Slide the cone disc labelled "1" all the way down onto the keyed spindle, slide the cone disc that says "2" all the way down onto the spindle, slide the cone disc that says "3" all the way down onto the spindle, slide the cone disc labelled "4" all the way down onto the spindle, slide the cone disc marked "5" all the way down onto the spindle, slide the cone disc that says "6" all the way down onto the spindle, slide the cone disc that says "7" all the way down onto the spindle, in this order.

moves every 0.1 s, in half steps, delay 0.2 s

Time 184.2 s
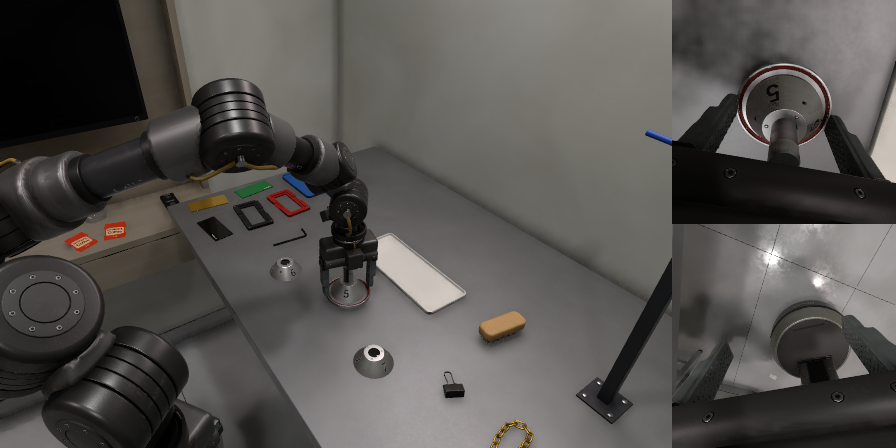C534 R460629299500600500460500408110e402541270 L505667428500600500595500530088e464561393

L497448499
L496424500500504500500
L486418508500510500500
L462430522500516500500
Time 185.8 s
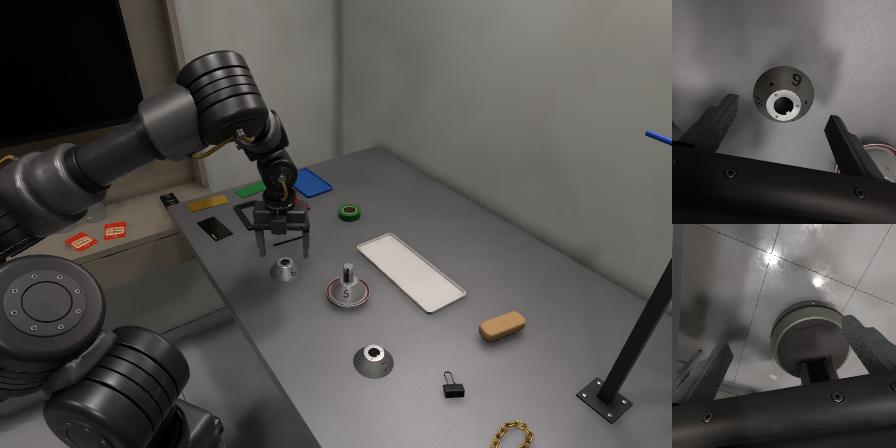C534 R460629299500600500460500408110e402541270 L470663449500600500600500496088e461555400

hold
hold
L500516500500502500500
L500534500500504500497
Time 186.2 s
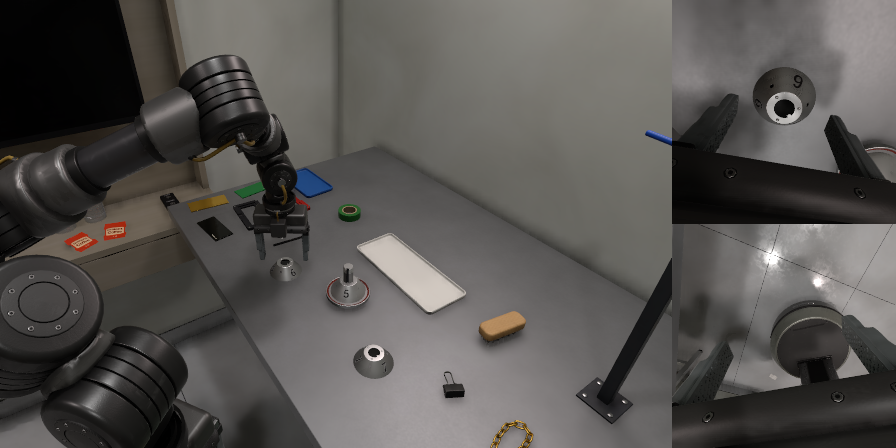C534 R460629299500600500460500408110e402541270 L469663449500600500600500496088e461555399

L500542500e509526513
L500538500500500500497
L499530498
L500520500
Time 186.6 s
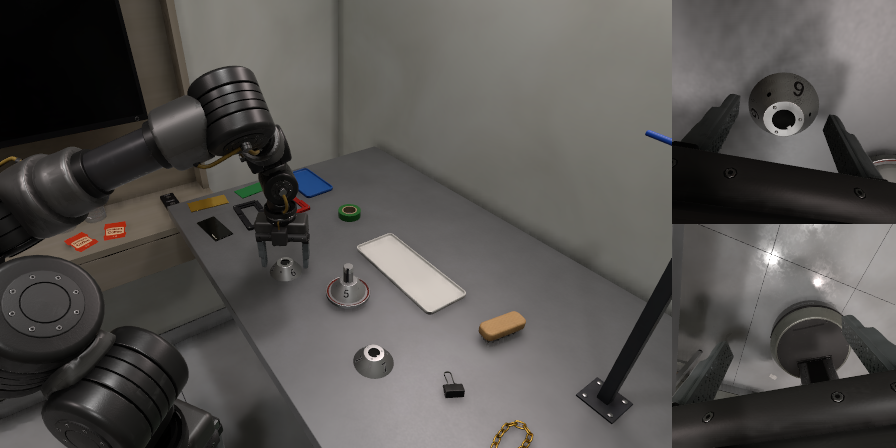C534 R460629299500600500460500408110e402541270 L470670449500600500600500494082e463560401

hold
L500506500500500500497
hold
L500506500500500500497
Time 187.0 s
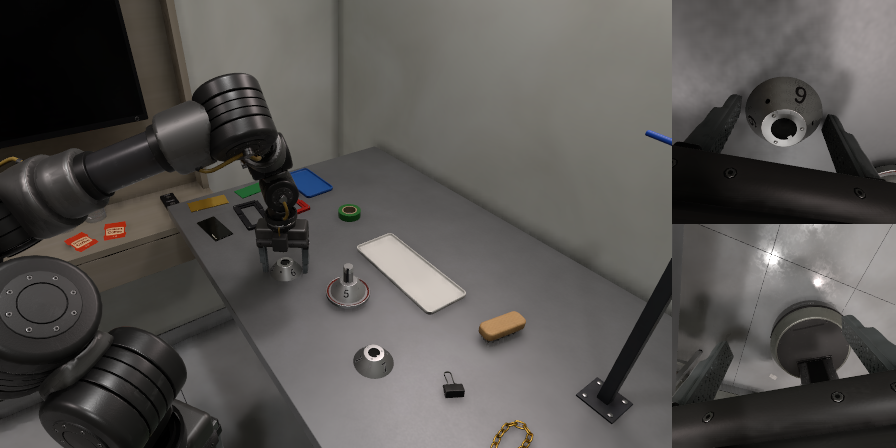C534 R460629299500600500460500408110e402541270 L469672449500600500600500494079e464562402

hold
L500506500500500500497
hold
L500506500500500500497
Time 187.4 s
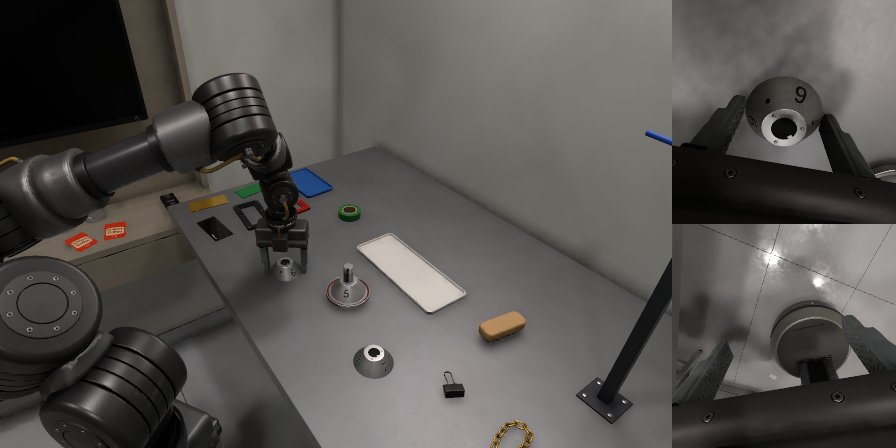C534 R460629299500600500460500408110e402541270 L469672449500600500600500494074e464562402

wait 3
L500488500
L500468500500502500500
L502436499500508500500
L504414495500514500500
L516414487500528500500
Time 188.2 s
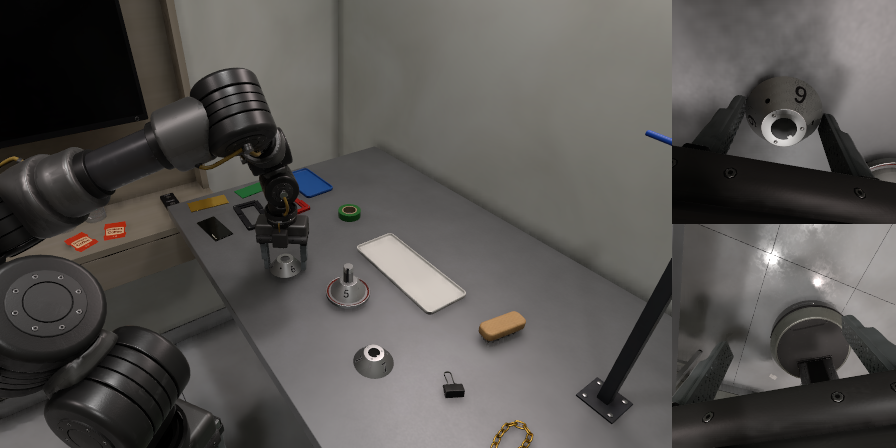C534 R460629299500600500460500408110e402541270 L470666449500600500600500492074e462557400

L531430481500540500500
L548452472500546500500
L561468465500548500500
L574482456500550500500
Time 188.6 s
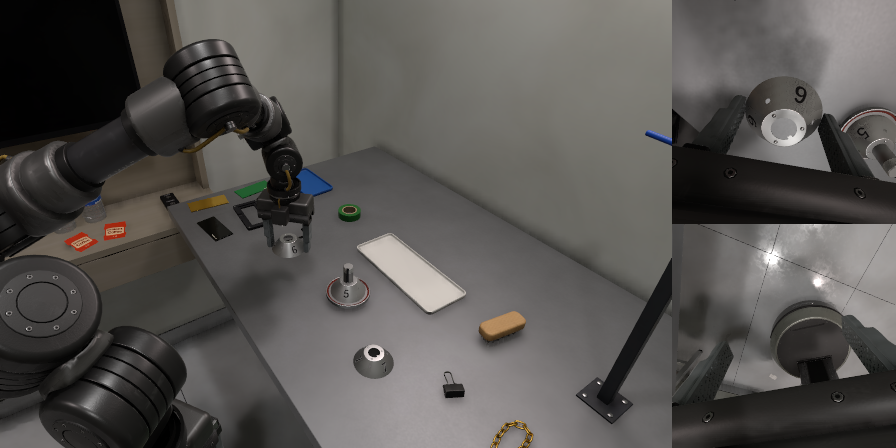C534 R460629299500600500460500408110e402541270 L475651445500600500595500468074e459549394

L579492453500550500500
L583498451500550500500
L579502453499548498500
L576512455499544498500
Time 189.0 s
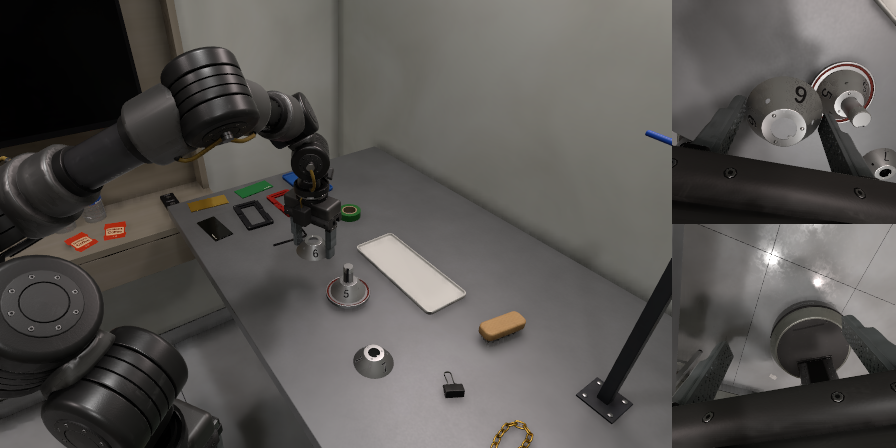C534 R460629299500600500460500408110e402541270 L491649436500600501577501437074e460551388

L567522460499534498500
L543534475500522500500
L521538489
L505526497
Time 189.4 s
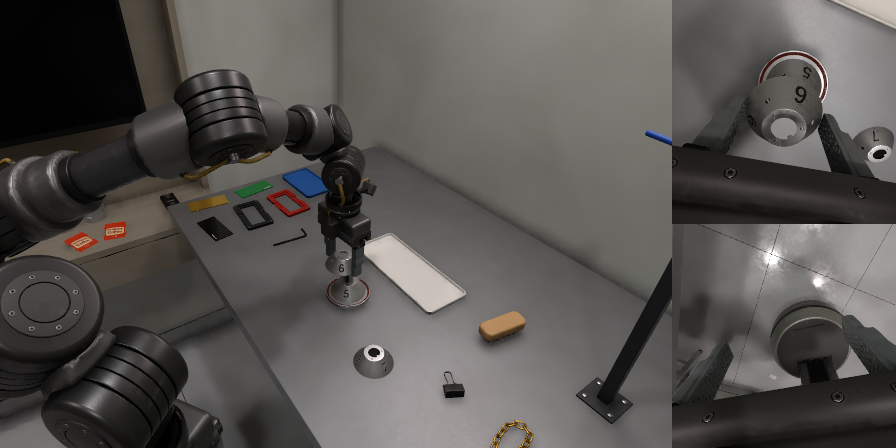C534 R460629299500600500460500408110e402541270 L505653428499600500559501419074e463558387

L500510500499500498500
hold
hold
hold
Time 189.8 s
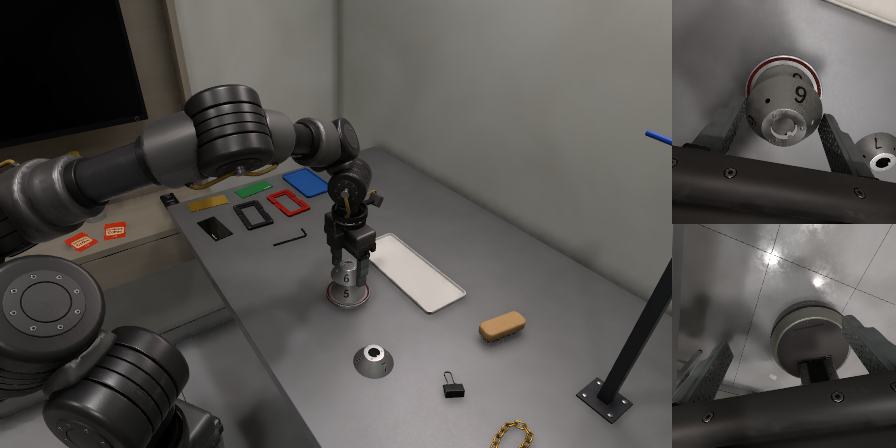C534 R460629299500600500460500408110e402541270 L505657428500600500558500418074e464561387

L500502500
L499504498
L499506498
L499508498
L500508500
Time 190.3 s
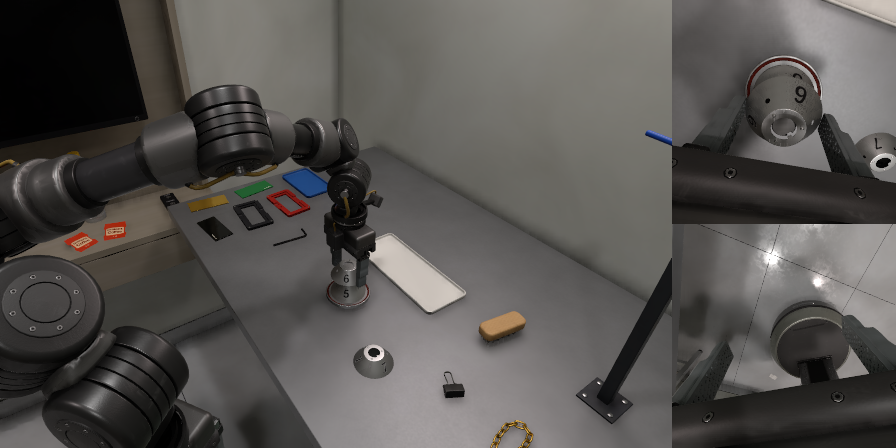C534 R460629299500600500460500408110e402541270 L505657428500600500558500418074e464561387

L498508501
L500506500
hold
hold
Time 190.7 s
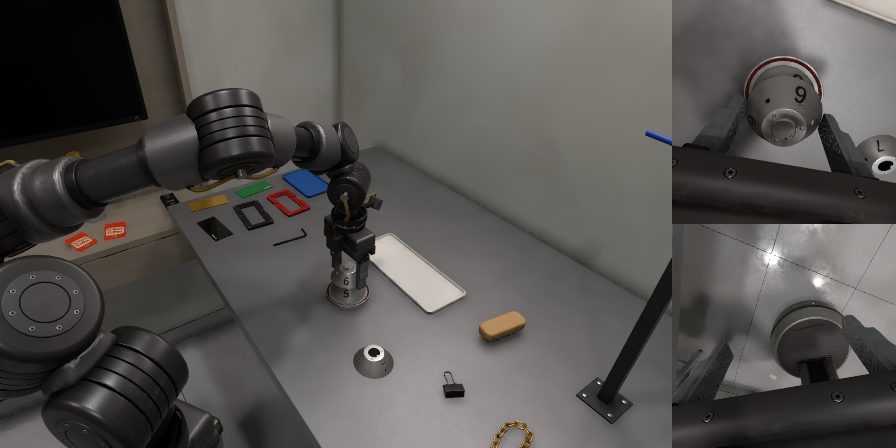C534 R460629299500600500460500408110e402541270 L505659428500600500558500418074e465562387

hold
L498512501
L498526501
L500534500
L500532500
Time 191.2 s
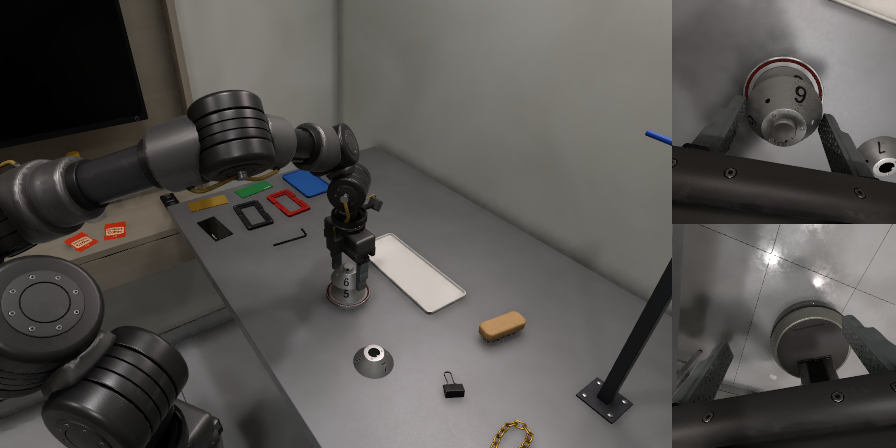C534 R460629299500600500460500408110e402541270 L505661428500600500558500419074e465564387

L500522500
L499512498500500500514
hold
hold
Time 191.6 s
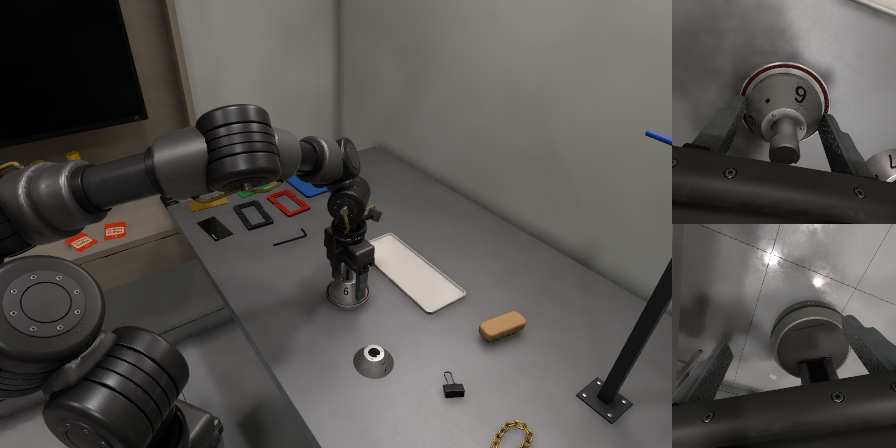C534 R460629299500600500460500408110e402541270 L505667428500600500558500419074e466568387

L500500500
hold
hold
hold
L500472500
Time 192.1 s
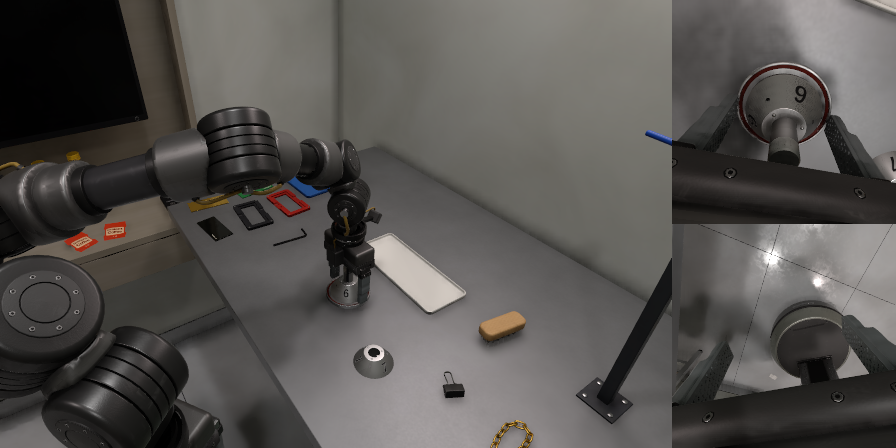C534 R460629299500600500460500408110e402541270 L505667428500600500558500419088e467568387

L499446498e486456499
L501422493
L503418480500502500500
L511434449500504500500
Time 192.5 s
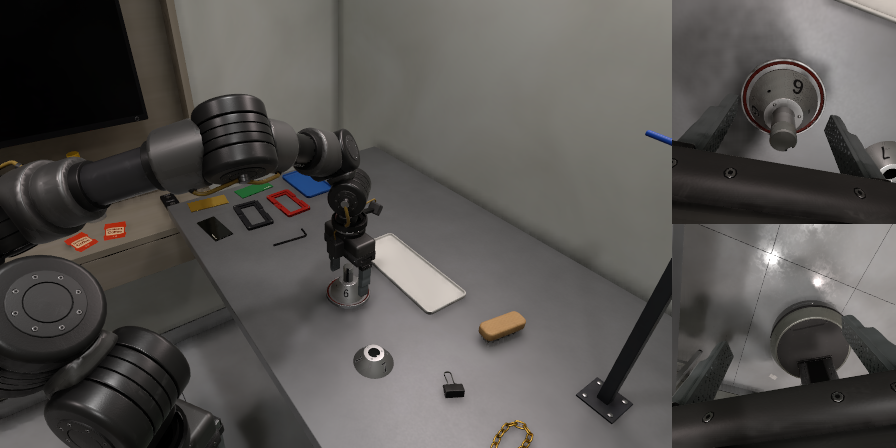C534 R460629299500600500460500408110e402541270 L506658427500600500558500419088e464561387

L522458414500506500500
L528478387501506502500
L531490375500506500500
L531500375500506500500
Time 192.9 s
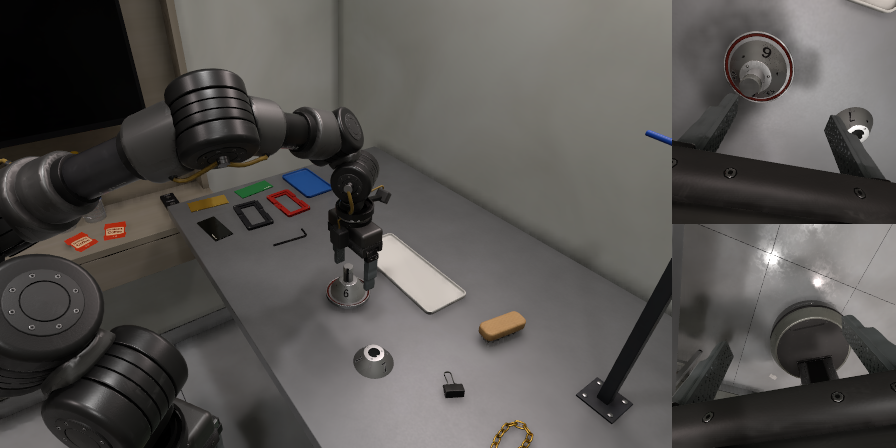C534 R460629299500600500460500408110e402541270 L509648412500600500555500417088e461554377

L528510383
L523534406500504500500
L516560432500504500500
L509572466e517558477
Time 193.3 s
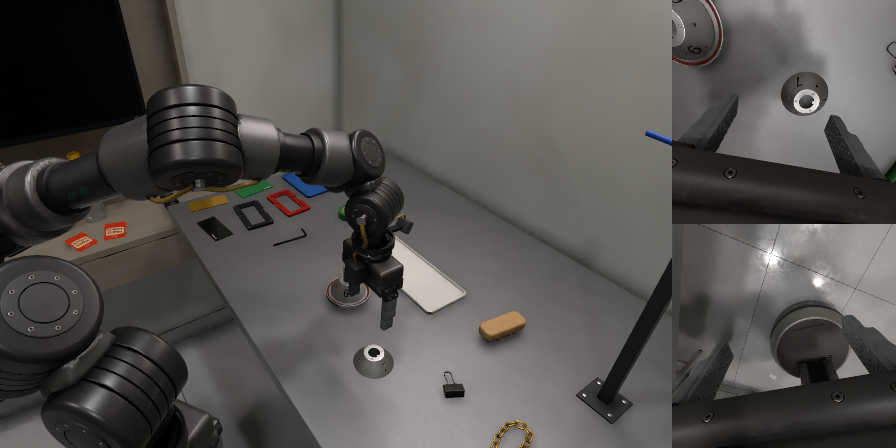C534 R460629299500600500460500408110e402541270 L515650388500600501552500415088e459557365

L503564489e516552487
L500540500e509530495
Le504512500
hold
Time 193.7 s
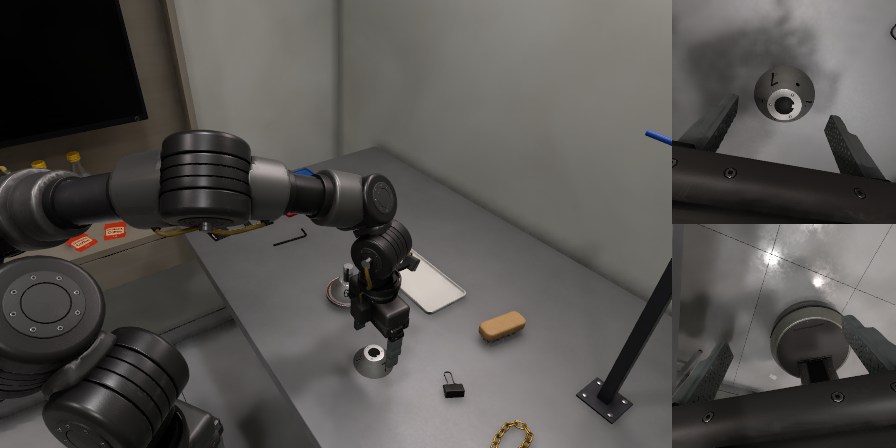C534 R460629299500600500460500408110e402541270 L516663384500600501551501414088e462566362

L499498498500502500500
hold
L500510500
L500526500
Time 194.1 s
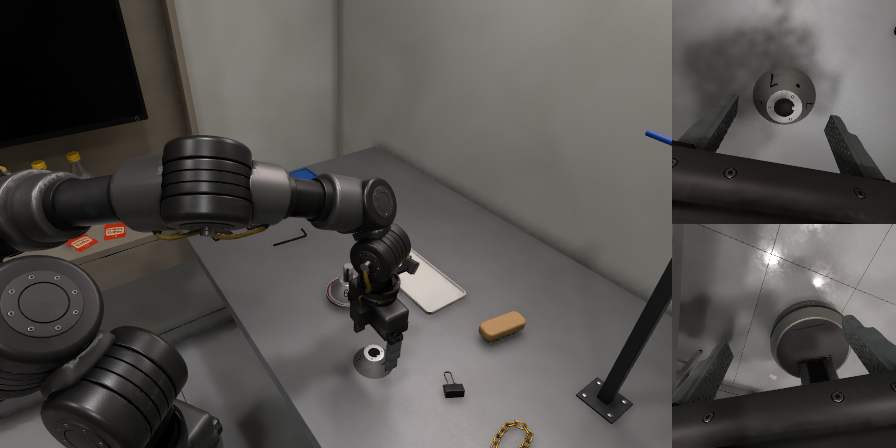C534 R460629299500600500460500408110e402541270 L516663384500600500551500414088e462567362

L500538500500500500497
L500540500
L500534500
L500524500499500498497
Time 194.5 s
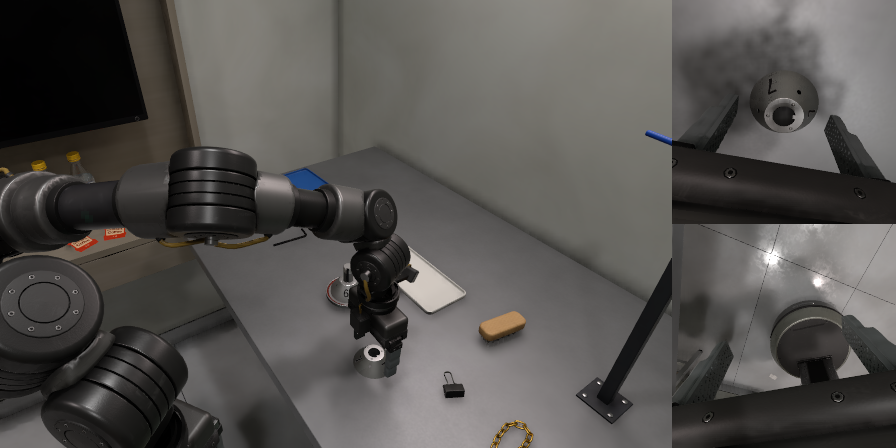C534 R460629299500600500460500408110e402541270 L516669384500600500551501414085e464571362

L500514500
hold
L500504500500500500497
hold
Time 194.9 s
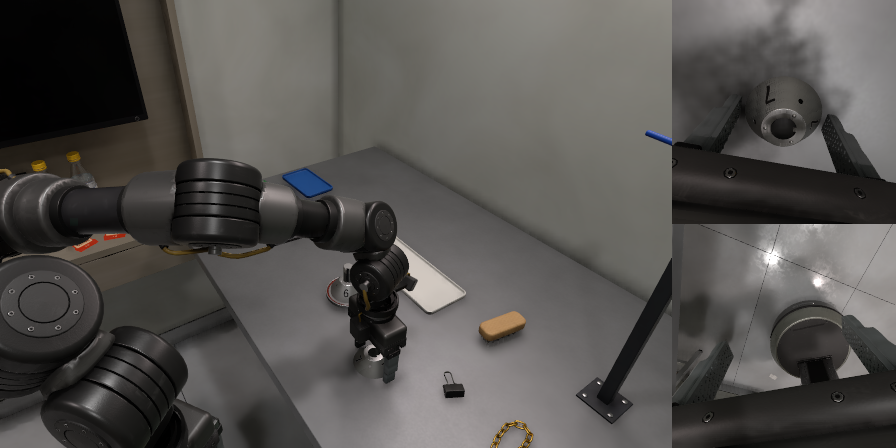C534 R460629299500600500460500408110e402541270 L516672384500600500551500414082e464574362

L500504500500500500497
hold
L500504500500500500497
hold
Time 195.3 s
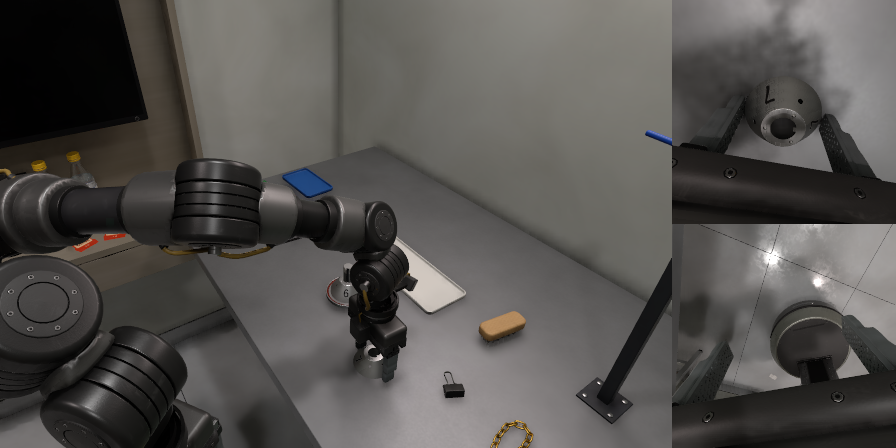C534 R460629299500600500460500408110e402541270 L516672384500600500551500414076e464574362

L500504500500500500497
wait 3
L500484500
L498460501500502500500
L500424504500510500500
L495402512500520500500
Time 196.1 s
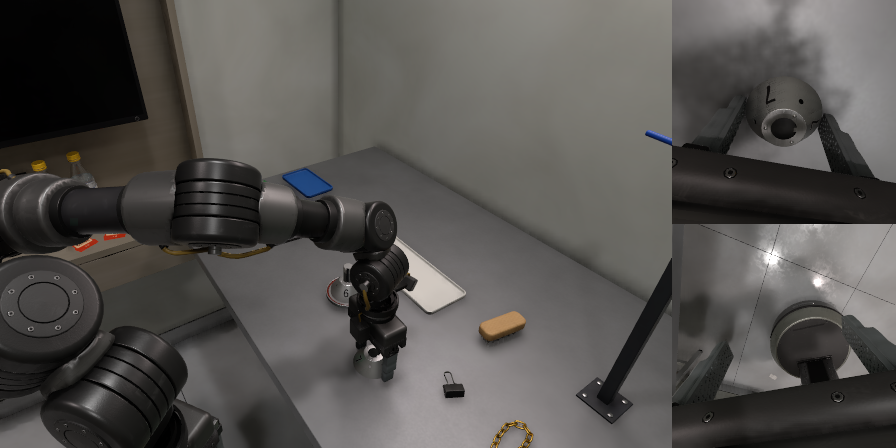C534 R460629299500600500460500408110e402541270 L516671384500600500551500414074e463571361

L489402540500536500500
L480424569500548500500
L478456598498554501500
L473480612498556501500
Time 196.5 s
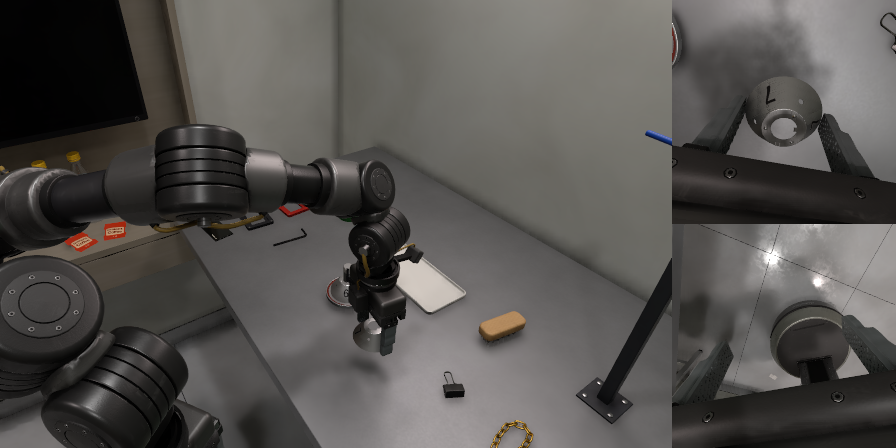C534 R460629299500600500460500408110e402541270 L515652389501600500534500406074e461560364

L471496615501556502500
L471500615503556501500
L473510607500550500500e512510566
L476522592500542500500e512514564
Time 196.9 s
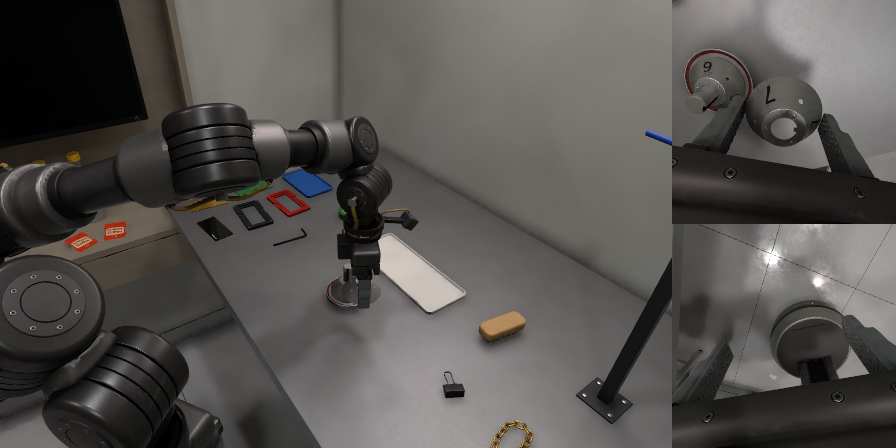C534 R460629299500600500460500408110e402541270 L509648411500600500495500400074e464562375

L484538559500528500500
L494544526502514499500
L498530505
hold
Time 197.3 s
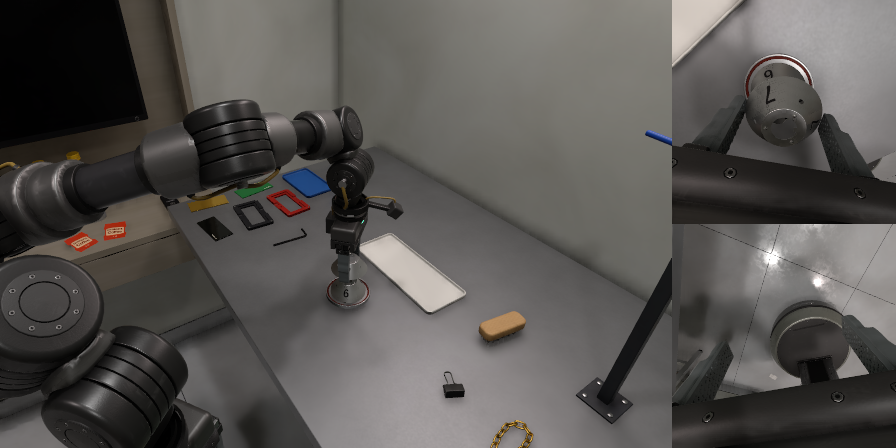C534 R460629299500600500460500408110e402541270 L505654428500600499469500405074e466566384

L500500500500500500500
hold
L500500500
L499500498
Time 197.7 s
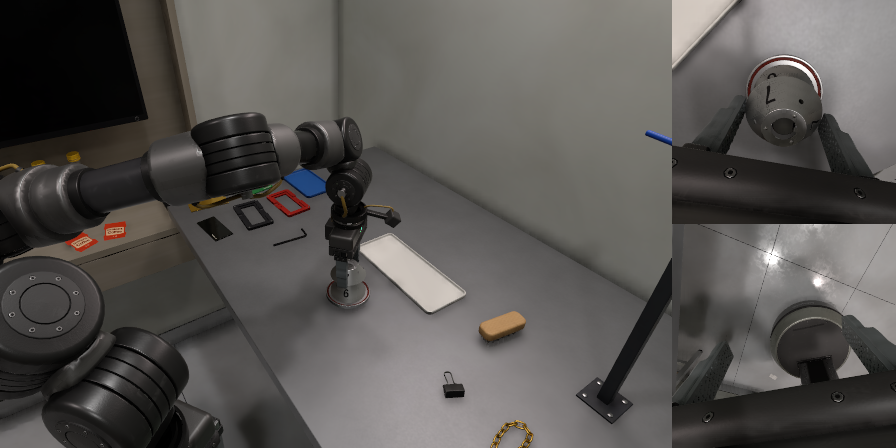C534 R460629299500600500460500408110e402541270 L505657428500600500468500405074e466567384

L499502498
L499506498
L500508500
L500508500
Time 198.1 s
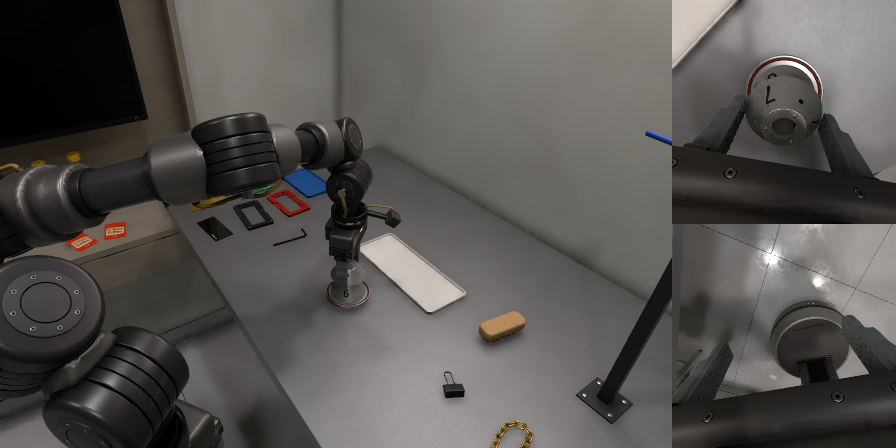C534 R460629299500600500460500408110e402541270 L505657428500600500468500405074e466568384

L500508500
L499508498
hold
hold
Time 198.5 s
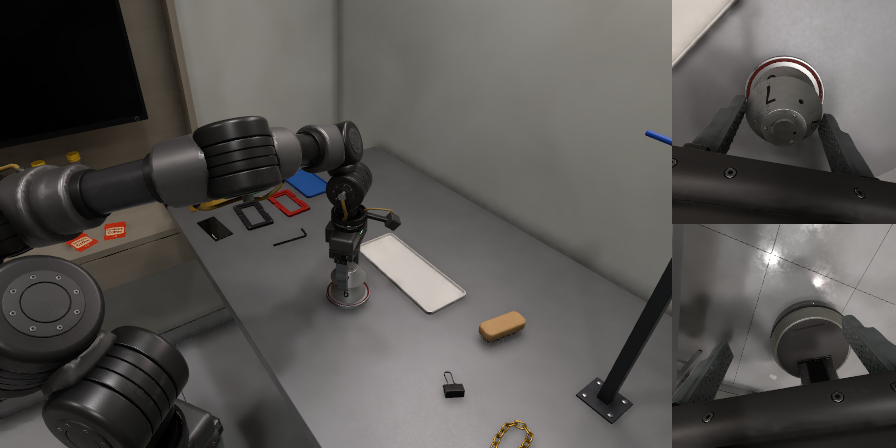C534 R460629299500600500460500408110e402541270 L505659428500600500468500405074e467569384

hold
L500512500
L500524500
L498532501
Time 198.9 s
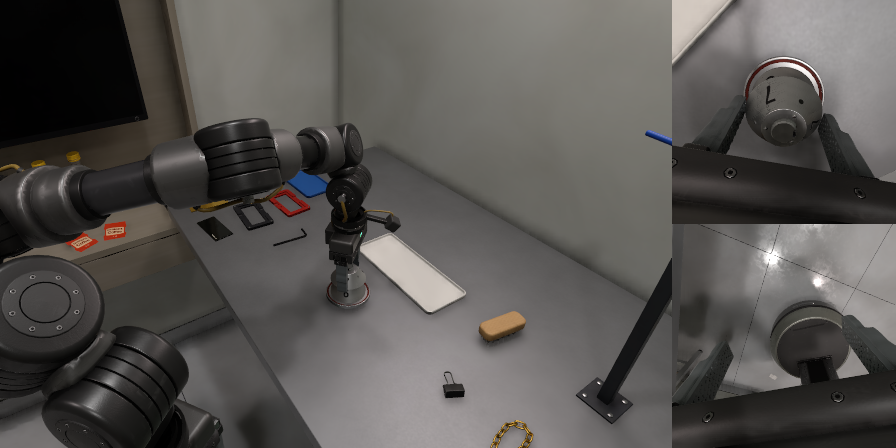C534 R460629299500600500460500408110e402541270 L505660428500600500468500405074e467570384

L500530500
L500522500
L500512500500500500514
hold
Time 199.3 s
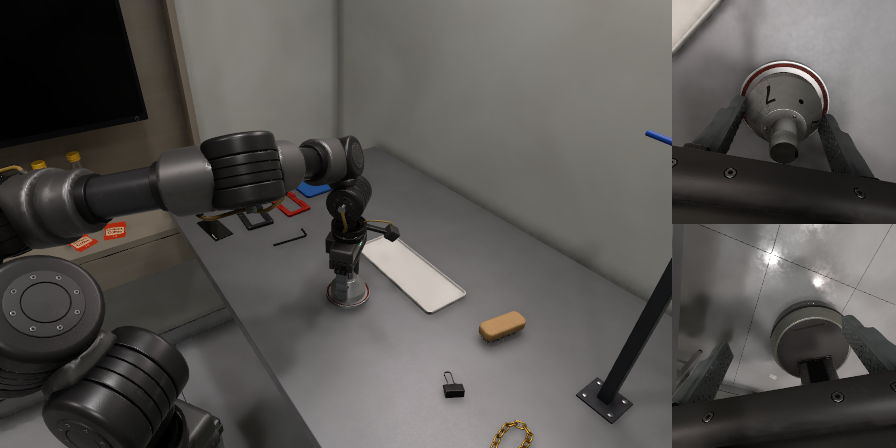C534 R460629299500600500460500408110e402541270 L505666428500600500468500405074e468574384

hold
hold
hold
hold
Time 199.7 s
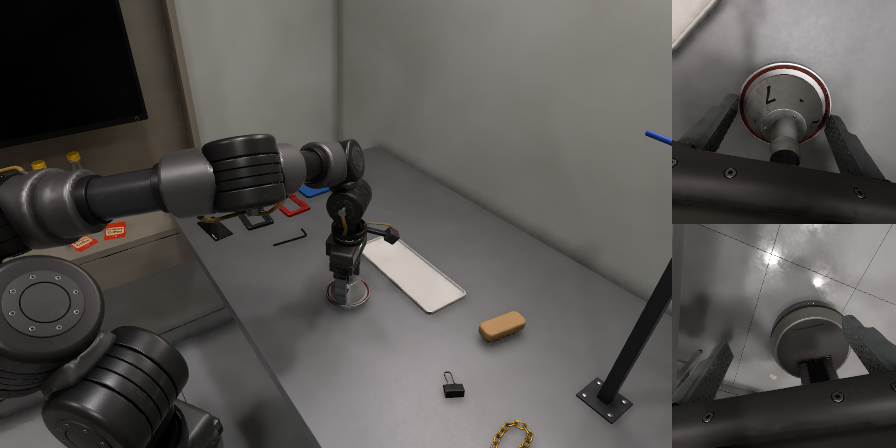C534 R460629299500600500460500408110e402541270 L505667428500600500468500405088e468574384

L500470500
L500438500
L499400498
L497382499e472412508
L498388501e467408515
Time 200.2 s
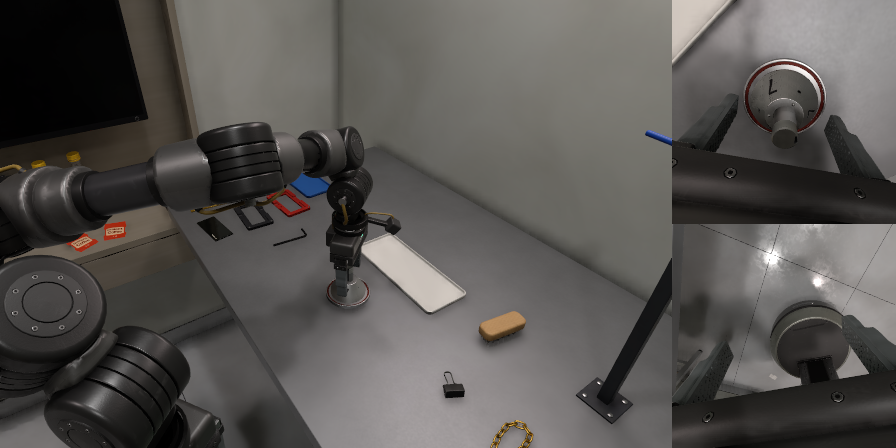C534 R460629299500600500460500408110e402541270 L506656428500600500468500405088e466567384

L498416501
L498458501
L503486501
L502500499
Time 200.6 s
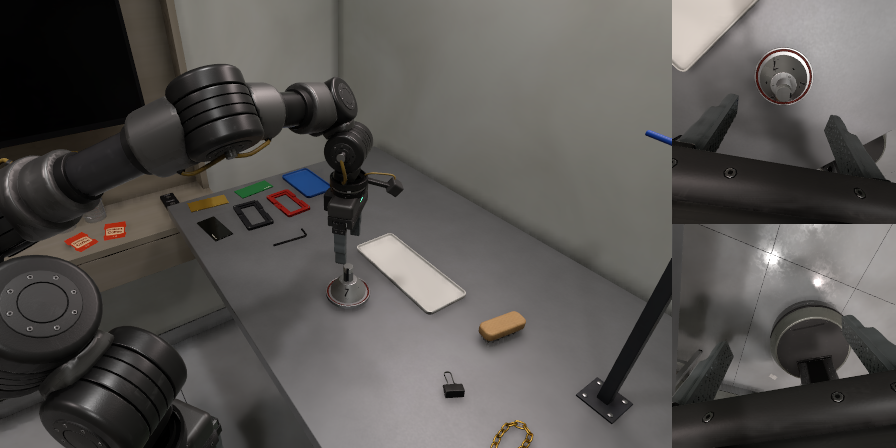C534 R460629299500600500460500408110e402541270 L505638428501600500468500405088e461553386

hold
hold
hold
hold
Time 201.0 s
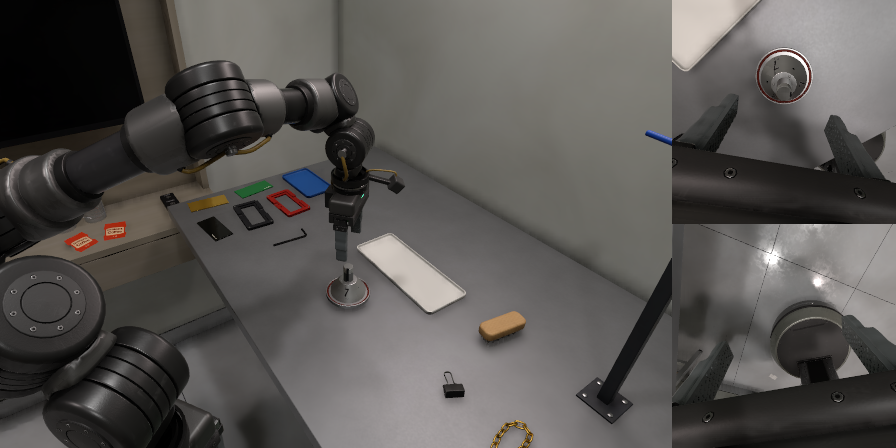C534 R460629299500600500460500408110e402541270 L505638428500600500468500405088e461553386

hold
hold
hold
hold
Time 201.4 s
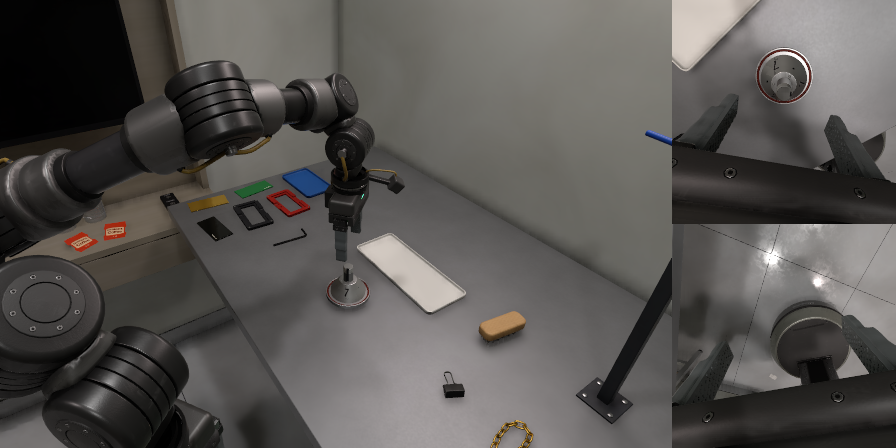C534 R460629299500600500460500408110e402541270 L505638428500600500468500405088e461553386

hold
hold
hold
hold
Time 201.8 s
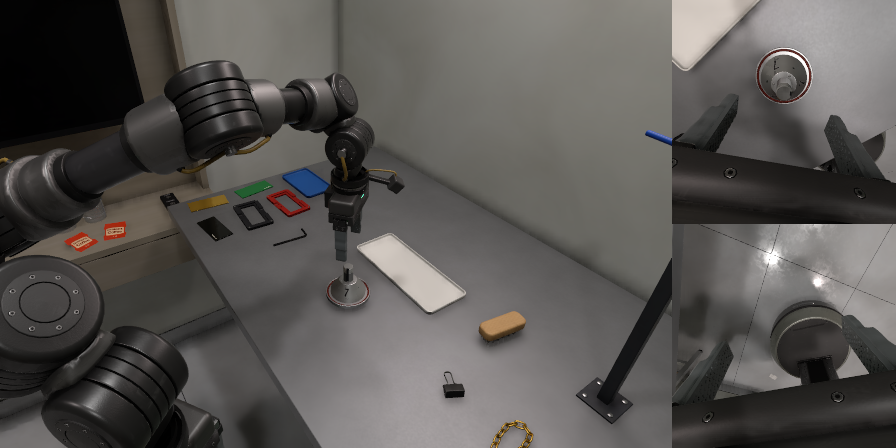C534 R460629299500600500460500408110e402541270 L505638428500600500468500405088e461553386

done
